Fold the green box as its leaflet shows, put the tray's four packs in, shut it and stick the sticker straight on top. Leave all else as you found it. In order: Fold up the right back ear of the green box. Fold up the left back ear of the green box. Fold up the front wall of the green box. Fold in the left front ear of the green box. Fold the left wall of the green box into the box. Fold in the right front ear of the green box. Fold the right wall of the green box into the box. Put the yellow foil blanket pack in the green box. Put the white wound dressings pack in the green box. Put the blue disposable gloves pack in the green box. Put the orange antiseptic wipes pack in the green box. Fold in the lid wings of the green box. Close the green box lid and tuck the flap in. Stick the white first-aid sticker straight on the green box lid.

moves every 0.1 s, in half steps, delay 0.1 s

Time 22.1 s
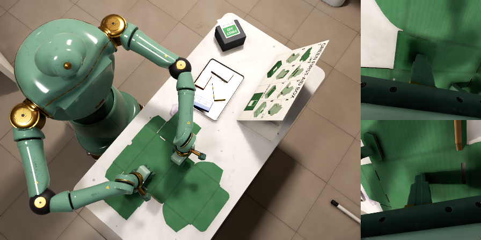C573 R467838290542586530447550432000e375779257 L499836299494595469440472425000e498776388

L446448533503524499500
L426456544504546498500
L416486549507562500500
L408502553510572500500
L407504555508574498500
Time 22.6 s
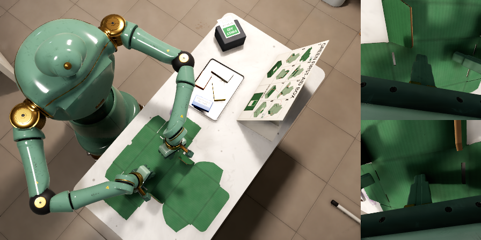C573 R467838290542586530447550432000e375779257 L484829308487596475420475446000e501772393

L406502552508574498500
L408502553508574498500
L410504555508574498500
L411504556510574500500
L410504555511574498500
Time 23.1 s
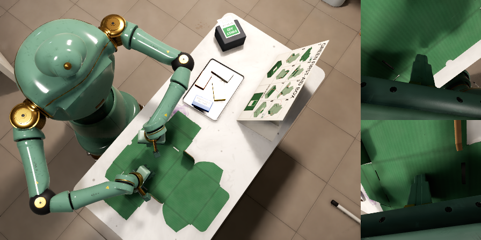C573 R467838290542586530447550432000e375779257 L460830322480598494402480507000e500773392

L413504552508572498500
L429516544506562499500
L450528531506544499500
L473532518504524501500
L490530508
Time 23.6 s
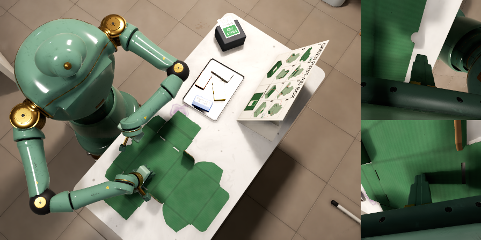C573 R467838290542586530447550432000e375779257 L440834334484598511421480558000e495776383

L499526502
L500518500
L501510498
hold
hold
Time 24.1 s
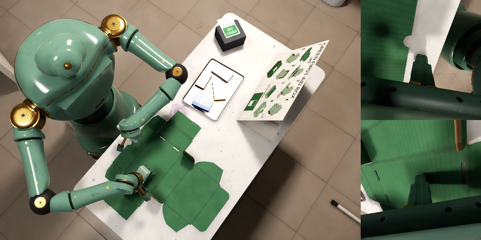C573 R467838290542586530447550432000e375779257 L438839335484598513424479561000e494779383

R500520500 L510502492500500500500
R500522500 L518498484
L522498481
L517500485
L510500492
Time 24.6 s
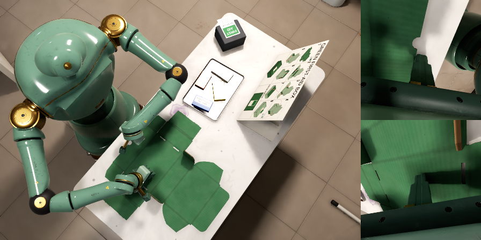C573 R467838290542585530447550432000e374779257 L441839332484598513424479561000e494779383

hold
L506496495
L506492495499500497500
L506488495494500491500
L506484495487500487500
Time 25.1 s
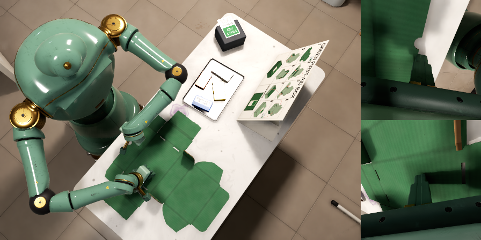C573 R467838290542585530447550432000e374779257 L442838332484598513424479561000e494778383

L507482493482500480500
L511480491478500473500
L512478489475500469500
L513478487474500470500
L516478487474500470500
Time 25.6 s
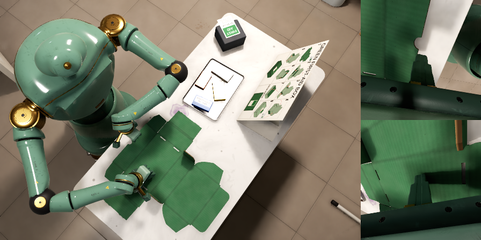C573 R467838290542585530447550432000e374779257 L443833332506600496423507563000e494771381

L518478484476500471500
L521478480477500470500
L525478478476500471500
L527480475484500482500e495484497
L530484474e504498505
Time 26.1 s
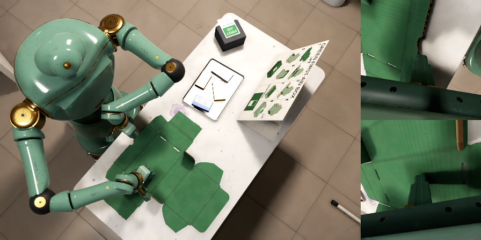C573 R467838290543585530447550432000e375779257 L446827329530592476428539558000e491761378

L534492472e508506510
L536500469e511514512
L540506462500502507500
L541514458502502516500
L539520454498504521500
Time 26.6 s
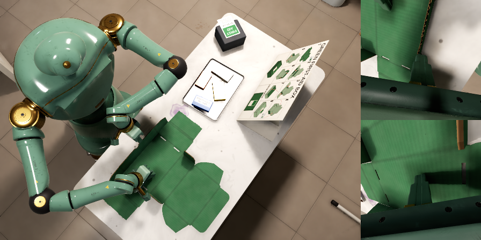C573 R467838290543585530447550432000e375779258 L454824322528593475428538559000e494761381

L531514461493506522500
L524516468492506519500
L520518475494504515500
L515518481496502509500
L509518487497500505500
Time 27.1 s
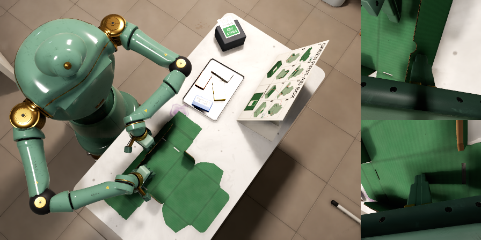C573 R467838290543585530447551432000e374779257 L461828314512595471426528561000e498773388

L506518492
L503518495
L503522495
L502524497
L502524497
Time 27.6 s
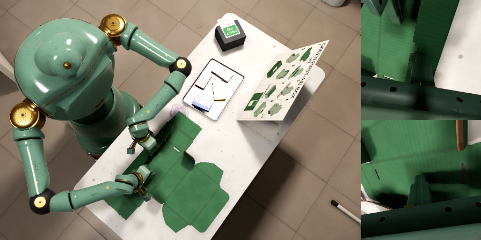C573 R467838290543585530447550432000e375779258 L463830312512594469425529560000e498776389

L502528497
L502528497
L502530497
L502530497
R498518499499500504540 L502532497
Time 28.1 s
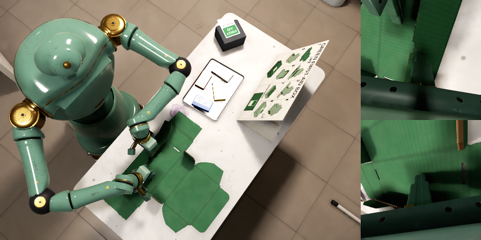C573 R467838290543585530447550432000e375779258 L463831312512594468426530560000e498777389

R495496489493498514500 L502534497
R490472476485498526500 L502534497
R482464459479500531500
R492440466478498529500
R496438466478498529500 L501530498
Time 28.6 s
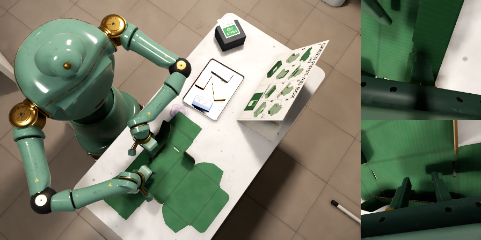C573 R465830286528594521441534427040e379771258 L464832311512594469426530560000e498778389

R502446458478498529500
R518462438480498523500
R536476418480500518500
R544490407482500516500
R543502413483500515500
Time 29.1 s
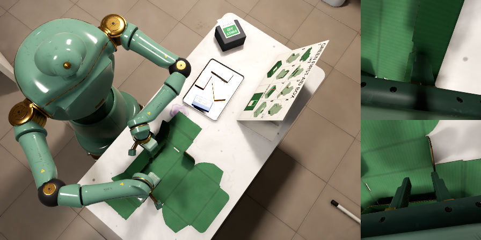C573 R469819271508600504438508422040e392757264 L464833311512594469426530560000e498778388

R528528444
R514552473493500503500
R505554489
R503542495
R503522499
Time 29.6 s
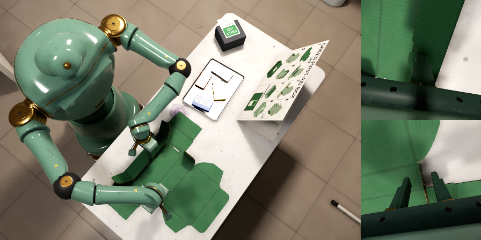C573 R474828261503600497438500422040e402760270 L464833311512594469426529560000e498778388

R501508498
R501502498
R501502498500500500474
hold
hold
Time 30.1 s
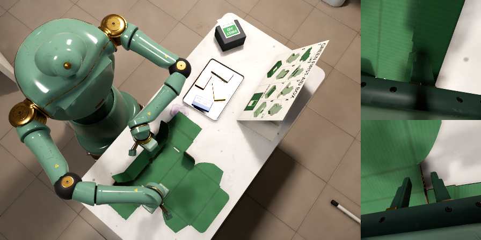C573 R474830261503600497438500422022e402762270 L464833311512594469426529560000e498778388

hold
hold
hold
hold
R501504498
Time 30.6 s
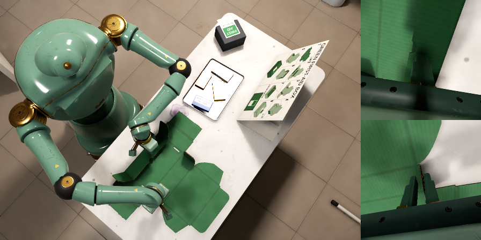C573 R474830261503600497438500422014e402762270 L464833311512594469426529560000e498778388

R502506497
hold
hold
hold
hold
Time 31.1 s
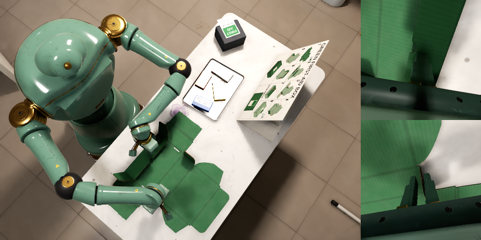C573 R475830261503600497438500422014e403762270 L464834311512594469426529560000e498779388

hold
hold
hold
hold
hold
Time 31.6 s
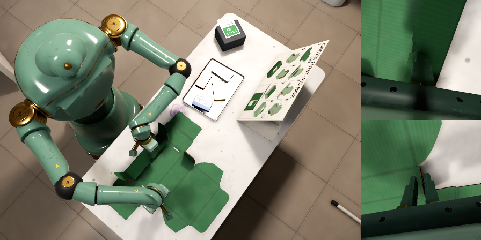C573 R475830261503600497438500422014e403762270 L464834311512594469426529560000e498779389

hold
R499500497500502500500
R499500497500502500497
R499500497
R498500499500500500497
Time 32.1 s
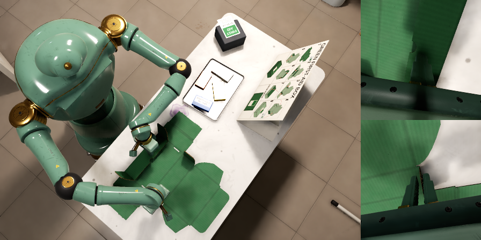C573 R475830260503600497437500422011e402762270 L465834311512594469426529560000e498779389

hold
R500502500500500500497
hold
R500500500
R495492504499500497500
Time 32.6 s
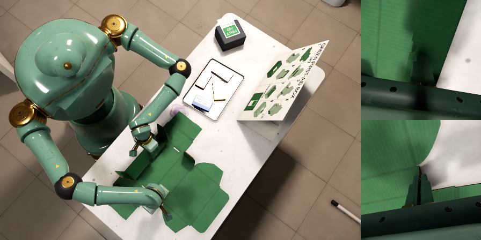C573 R474830260503600497437500423002e402762270 L464834311512594469426529560000e498779389

R488484511496500495500
R480476518496500492508
R472472527496498492500
R467476534497498493500 L499516502
R465482537496498492508
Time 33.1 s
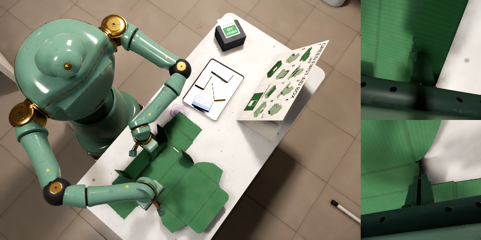C573 R470826263510599490436499423003e395758265 L464834311511594469425528560000e498779389

R463490540497498491500
R459500542497498491500
R458512544497498491500
R456522543495496489500
R459534540493496488508
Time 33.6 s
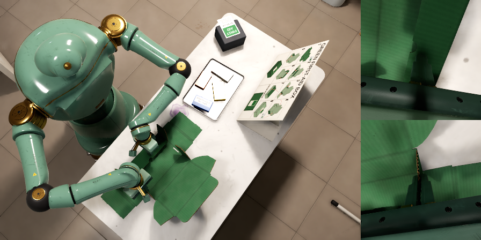C573 R460824272520596482436499424004e383755260 L464834311511595469425528560000e498779389

R464544536495498489500
R476548525499498494500
R487550515
R494546505
R499540502
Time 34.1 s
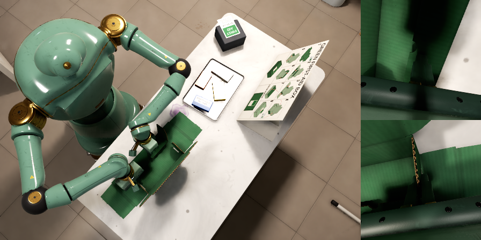C573 R453833278527594477436499423004e378760258 L464834311511594469425529560000e498779389

R503532499
R503524499
R503516499
hold
hold
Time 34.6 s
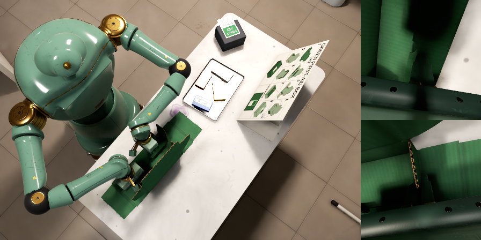C573 R452838278527594477436500423004e378763258 L464834311512594469425529560000e498779389

hold
R503518499502498501490 L500494500
R503522499 L500468500
L501438498
L503424502501496503500
L503444521501472506500
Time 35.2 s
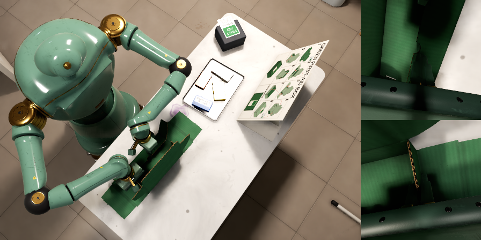C573 R453838278527594477435500424003e378763258 L464827311511595469425528560000e498774388

L503478541502446511500
L503494553503434514500
L502496554504430515500
L501496556504430515500
L501496556504430515500
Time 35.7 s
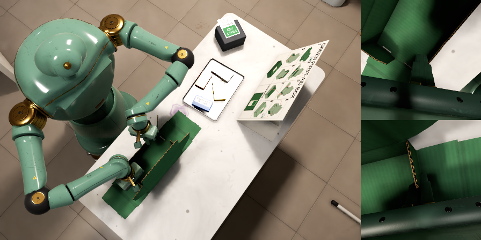C573 R453838278527594478436500424002e378763257 L464819322514596476404519521000e501762392

L501496556504430515500
L502494554504430515500e508468527
L501494556504430515500e507472529
L501496556504430515500
L499496555504432515500
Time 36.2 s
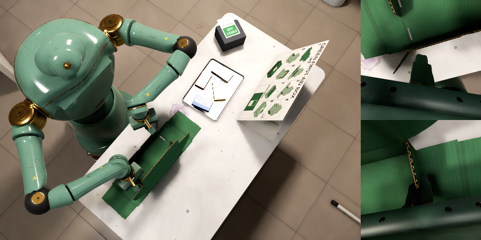C573 R453838278527594478436500423002e378763257 L464818337513598487409506458000e503753399

L498500549503436514500
L499530530502458508500
L499562512
L499574502
L501568498
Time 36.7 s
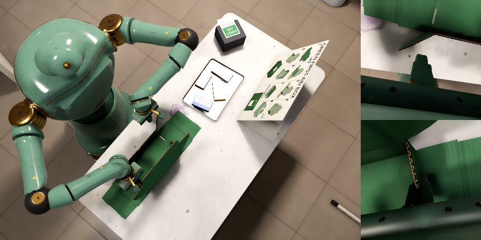C573 R453838278527594478436500423002e378763258 L463824347508599493435500424000e505752405

L501554498
L504542501
L528522509
L551508513
L563502504
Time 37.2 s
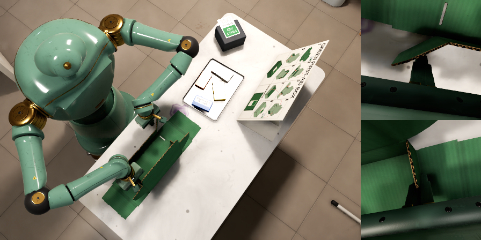C573 R453838278527594478436500423002e378763258 L466837348509599493435500424000e506762405

L561500488502500501500e507512529
L552500477503500502500
L541502472503500502500
L531500465502500504500
L525500459504500505500
